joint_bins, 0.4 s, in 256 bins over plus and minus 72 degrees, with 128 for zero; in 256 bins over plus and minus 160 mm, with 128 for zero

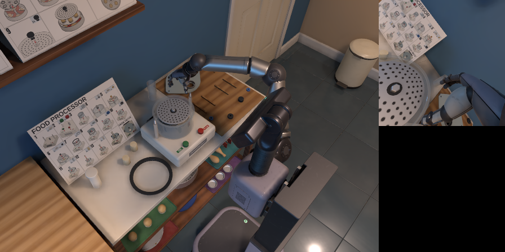R joints 147 34 42 88 -59 -54 30, 565 -126 249, -5 4 -100, 99 15 -5, 71, tips 12 -3 105, 20 81 105, 5 81 105, -8 34 55. Torso joints 628. Base. Camera -143 554 1257, 41 -44 -80, -73 -69 0

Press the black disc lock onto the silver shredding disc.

129 158 124 135 123 127 94 225 128 128 128 128 128 128 128 128 128 128 128 128 128 128 128 128
